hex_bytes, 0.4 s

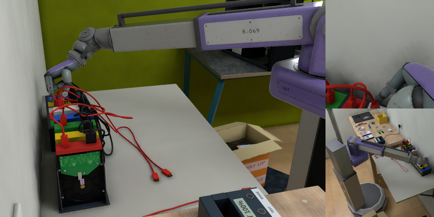R -324 488 1083, 6 84 -54, -96 -11 -28, 0, tips 15 38 122, 16 63 122, 7 32 70, -8 29 64, -17 31 57. Base. Camera 604, 1 43 90, 100 -2 0

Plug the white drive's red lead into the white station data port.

7F17F881781190280BFFF800800800800800800800800800800800800800800800800800800
